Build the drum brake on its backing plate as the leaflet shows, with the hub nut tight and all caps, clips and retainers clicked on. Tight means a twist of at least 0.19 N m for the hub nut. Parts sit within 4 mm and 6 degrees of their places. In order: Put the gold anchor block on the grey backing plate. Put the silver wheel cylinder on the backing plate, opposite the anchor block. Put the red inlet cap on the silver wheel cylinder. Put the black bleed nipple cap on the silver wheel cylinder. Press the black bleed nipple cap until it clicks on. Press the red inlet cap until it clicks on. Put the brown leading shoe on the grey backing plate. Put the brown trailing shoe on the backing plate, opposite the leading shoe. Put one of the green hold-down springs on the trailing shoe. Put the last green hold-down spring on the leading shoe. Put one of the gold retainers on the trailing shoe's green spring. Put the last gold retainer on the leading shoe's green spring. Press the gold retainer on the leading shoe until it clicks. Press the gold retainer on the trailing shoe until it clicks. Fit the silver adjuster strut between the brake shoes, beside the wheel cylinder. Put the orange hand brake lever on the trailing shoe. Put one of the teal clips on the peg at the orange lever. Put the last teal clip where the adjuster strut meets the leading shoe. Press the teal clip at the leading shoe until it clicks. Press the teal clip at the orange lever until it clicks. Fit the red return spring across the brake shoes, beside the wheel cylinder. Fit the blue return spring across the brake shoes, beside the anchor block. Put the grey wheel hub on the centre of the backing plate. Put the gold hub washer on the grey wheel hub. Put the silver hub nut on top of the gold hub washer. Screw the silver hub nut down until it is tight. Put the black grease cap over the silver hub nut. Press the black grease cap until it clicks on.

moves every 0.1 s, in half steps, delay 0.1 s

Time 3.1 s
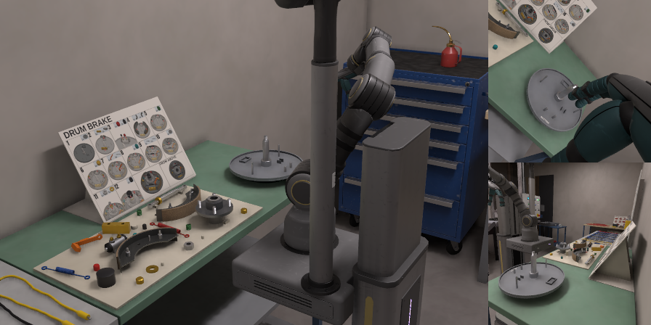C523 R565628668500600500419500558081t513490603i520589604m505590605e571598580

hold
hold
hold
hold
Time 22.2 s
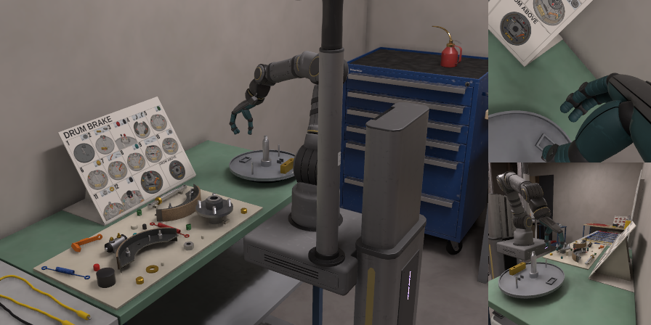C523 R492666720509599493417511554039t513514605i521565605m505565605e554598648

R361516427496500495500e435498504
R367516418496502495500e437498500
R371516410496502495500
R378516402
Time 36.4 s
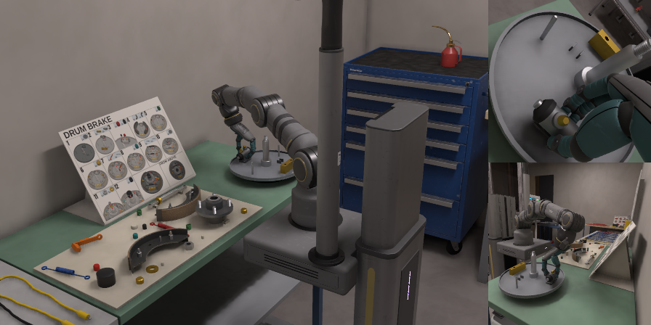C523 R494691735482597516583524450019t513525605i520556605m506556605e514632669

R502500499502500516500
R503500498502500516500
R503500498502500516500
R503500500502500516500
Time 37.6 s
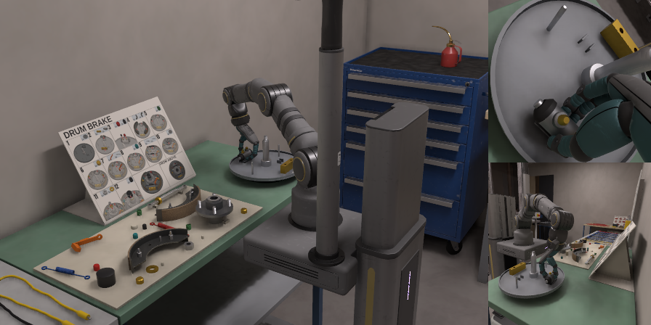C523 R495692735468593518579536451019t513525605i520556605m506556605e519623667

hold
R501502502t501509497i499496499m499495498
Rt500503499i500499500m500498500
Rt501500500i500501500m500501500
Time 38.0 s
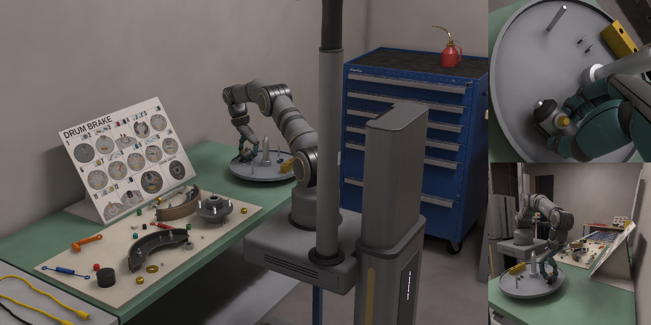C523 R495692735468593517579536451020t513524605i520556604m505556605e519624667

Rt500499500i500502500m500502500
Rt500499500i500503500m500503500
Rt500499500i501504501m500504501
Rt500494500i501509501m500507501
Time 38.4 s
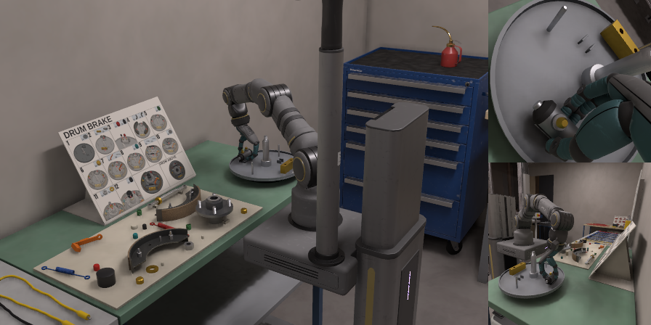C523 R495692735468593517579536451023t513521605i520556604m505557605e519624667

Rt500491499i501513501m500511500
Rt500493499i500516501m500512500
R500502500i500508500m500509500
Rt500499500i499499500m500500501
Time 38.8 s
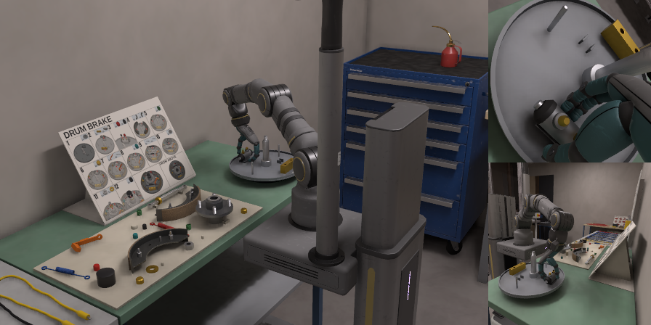C523 R495693735468593517579536451042t513514604i520569605m505567605e519624667

Ri500496500m500497500
Rm500496500
Rt500501500i500497500
hold
hold
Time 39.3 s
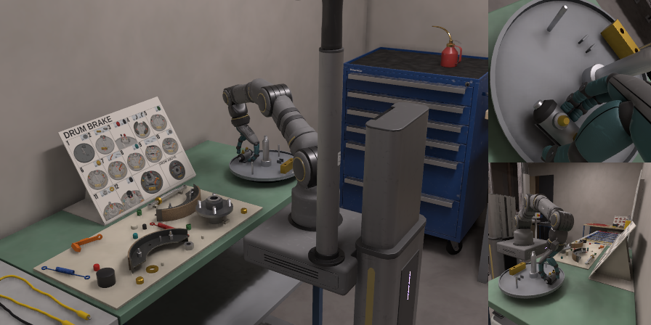C523 R495692735468593517579536451039t513514604i520565605m505565605e519624667

R499460498t500505500i500495500m500495500
R495424494500496500500
R483414471500484500500i500495500m500495500
R468430444498468497500t500501500i499500500m500499500
R453460422498456494500t501509498i499496499m500496499
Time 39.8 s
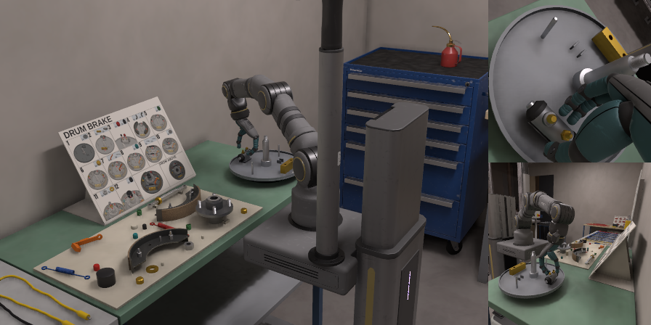C523 R494685734468593517580536452030t513518604i520560605m505560605e519621666

R446480410498448494500t500501500i500499500m500499500e496436442
R443492405498446494500t500507499i500496500m500496499e496442442
R443498403498444494500t501515496i500492499m500492498e498448444
R440500402498444494500t500498500i500501500m500501500
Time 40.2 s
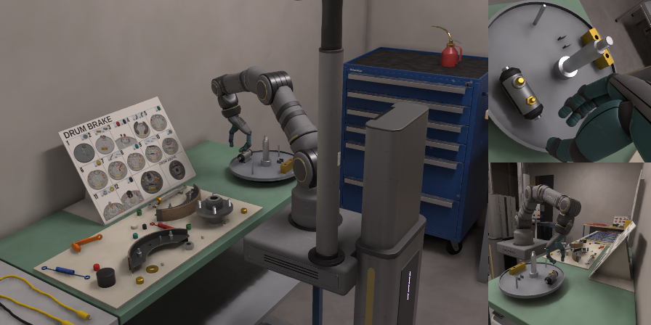C523 R487680722467594509590534472024t513522604i520558605m505558605e518611657

R442502404500444493500m500503501
R442502404500444493500
R442502404500444493500
R442502401500446493500
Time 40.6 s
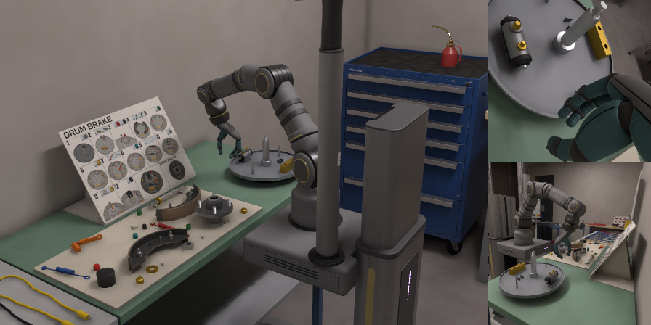C523 R478680707469595499595531499024t513522604i520558605m505558605e517604649

R440502402500446493500
R442502401501446494500
R440502402502444493500
R440502402502444493500
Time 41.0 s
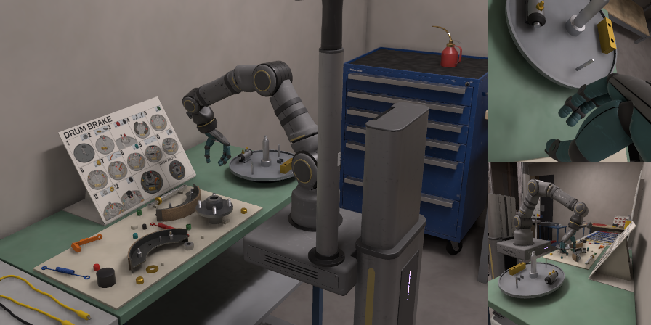C523 R470681692475596491593527526026t513520604i520559605m505558605e516601642

R440502402502444493500
R440502402504444495500
R440502402504444495500
R442502401504444495500e491494474
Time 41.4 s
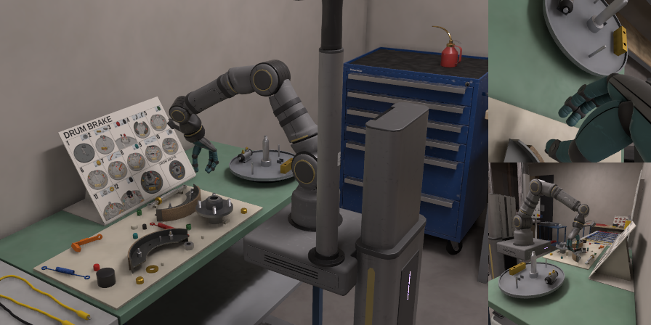C523 R461681677481597486582523552026t513520604i520559605m505558605e514599636

R442500401505444496500
R442502401505444496500
R440502402505446496500
R440502402505446496500
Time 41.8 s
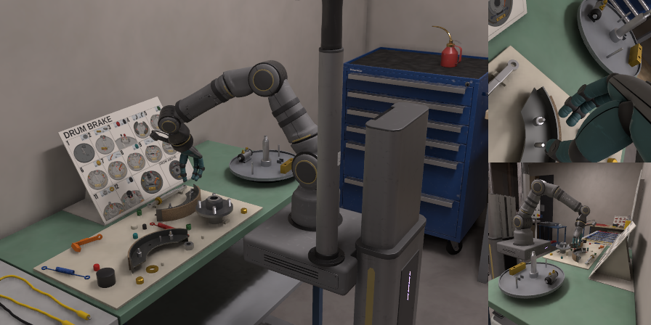C523 R452681662488598484564520575026t513520604i520559605m505558605e513598632

R440502402503446498500
R442502401504444499500
R442502401504444499500
R442502401507444500500
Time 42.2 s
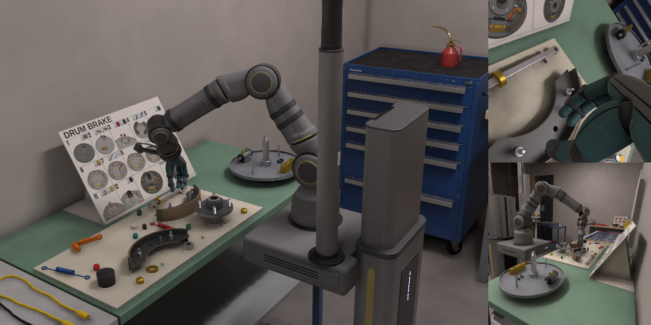C523 R443682647494599484541517590026t513520604i520559605m505558605e509599628

R442502401507444500500
R442502401506444501500
R442502401506444501500
R442502401506444501500e469522479
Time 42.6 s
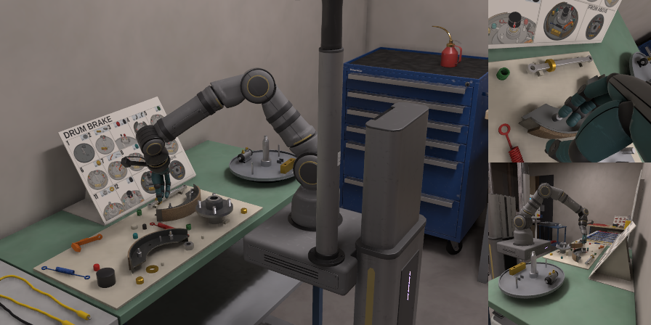C523 R435682632499599487513513598026t513520604i520559605m505558605e505601624

R442502401506446501500
R442504401506446501500
R442504401505446504500
R442504401505444504500
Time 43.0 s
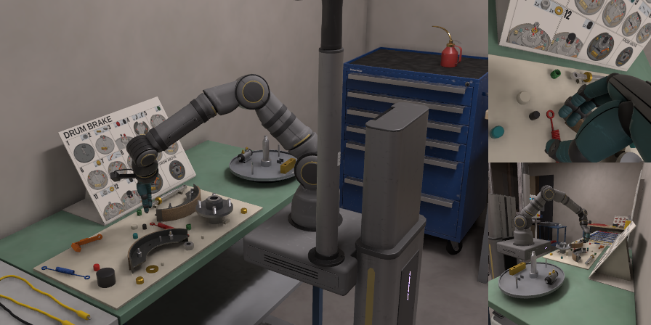C523 R426683617503599490485510598026t513520604i520559605m505558605e500604620

R442506401505444504500
R444506400505444504500
R444506400504444505500
R444506400504444505500
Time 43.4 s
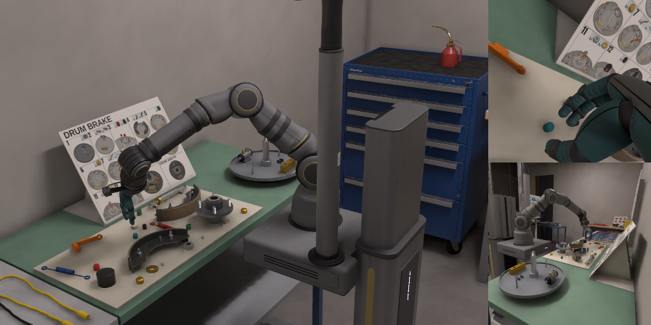C523 R417684603504600495457507590026t513520604i520559605m505558605e495608615

R443508403505444506500
R443510403505444506500
R444512404503446508500
R450520412502450506500
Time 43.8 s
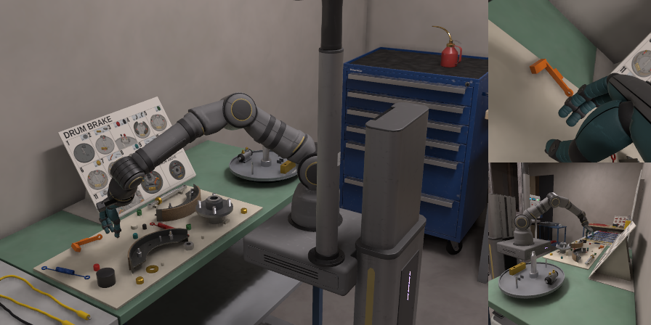C523 R408685587503600498433503574026t513520604i520559605m505558605e491614609

R457528424502456506500
R471526449501470504500e479536486
R483518471500482503500
hold
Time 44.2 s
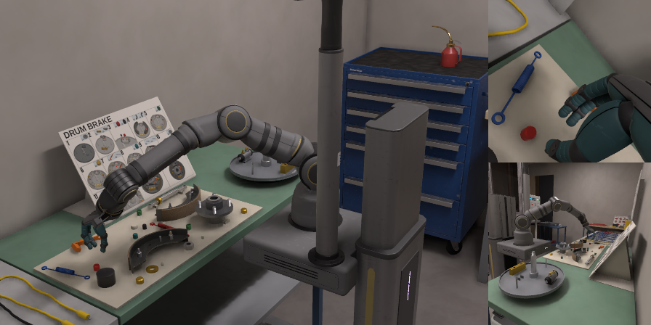C523 R401688575501600500417500556026t513520604i520559605m505558605e487620605

hold
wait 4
R502498503
hold
hold
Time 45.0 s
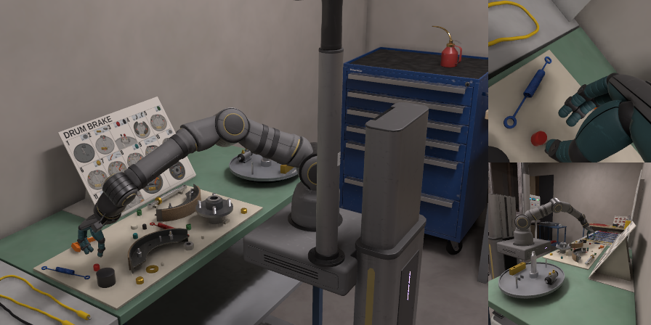C523 R400690573500600500415500553026t513520604i520559605m505558605e486622605

R501498504
hold
hold
R501518502
R503536500
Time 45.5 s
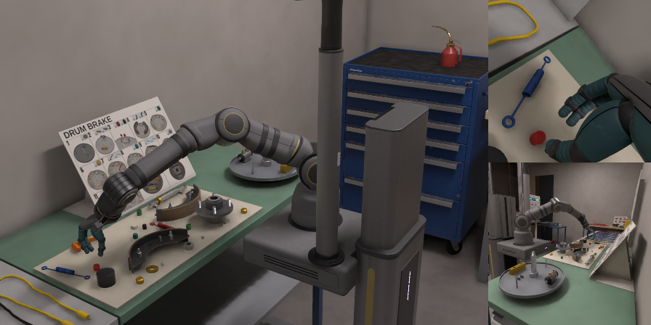C523 R400689574500600500415500553026t513520604i520559605m505558605e487621605

R502550499
R501552502
R501546502
R501536502
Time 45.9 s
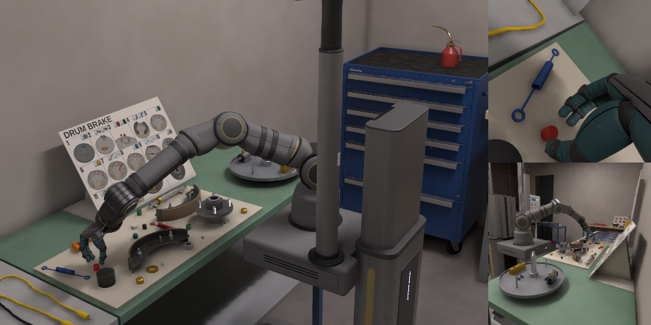C523 R400696574500600500415500553026t513520604i520559605m505558605e485624604

R501524502
hold
hold
hold
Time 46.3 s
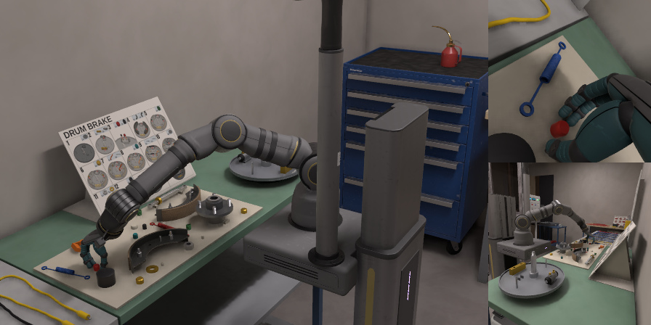C523 R400700574500600500415500553026t513520604i520559605m505558605e485625604

hold
Rt500502500i500498500m500498500
Rt500504500i500496500m500495500
hold
Ri500496500m500495500
Rt500503500i500496500m500495500
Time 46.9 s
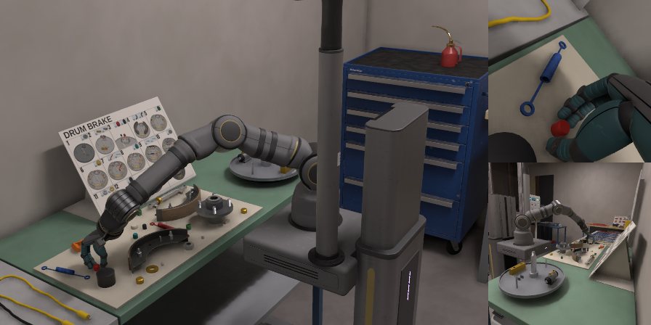C523 R400700574500600500415500553020t513523604i520556605m505555605e485625604

Ri500496500m500495500
Ri500496500m500495500
Rt500503500i500496500m500495500
Ri500496500m500495500
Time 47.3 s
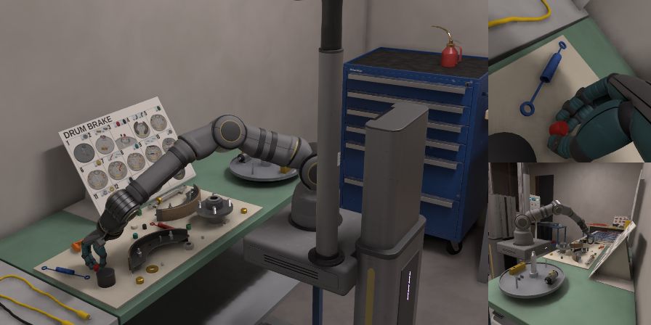C523 R400700574500600500415500553013t513525604i520552605m505549605e485625604

Rt499498500i500496500m500497500
Rt500502500i500499500m500499499
Rt500507498i500499499m500497498
Rt501510498i500499499
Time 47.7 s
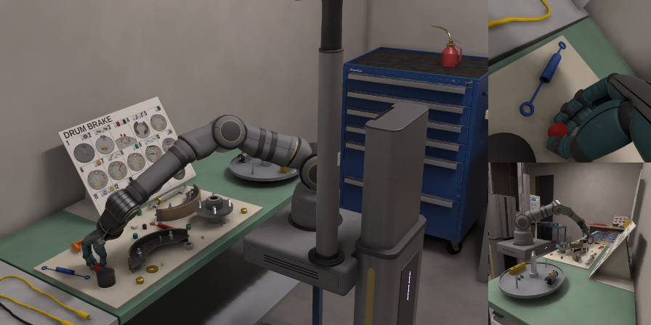C523 R400700574500600500415500553011t513524604i520549605m505546606e485625604

Rt501510498i499497499m500496499
Rt500508498i499496499m499496498
hold
hold
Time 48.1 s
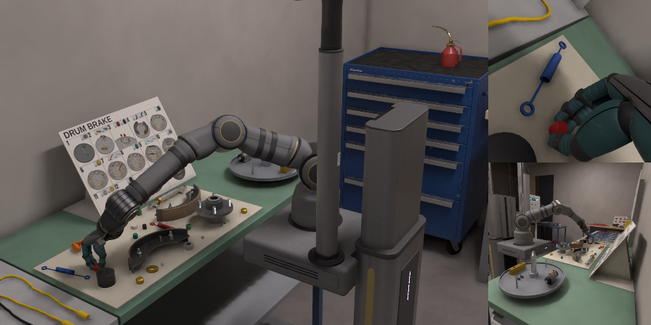C523 R400700574500600500415500553009t513527604i520550605m506547606e485625604

R506472511
R514446525
R532434559
R553442593
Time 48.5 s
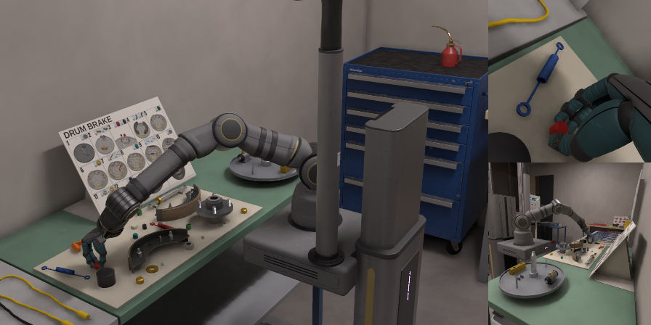C523 R401698574500600500415500553009t513527604i520549605m505546605e485623605

R570456618
R576464633
R572468641e581420566
R563470648e579434560
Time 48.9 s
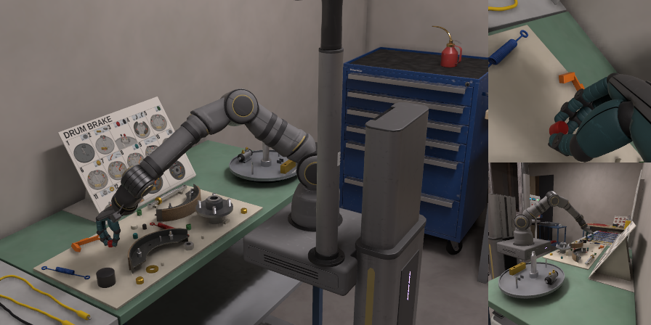C523 R409690589500600500415500553008t513527604i520549605m505546605e494610614

R541472652e567452557
R519474657
R504476660
R498478662500500500500
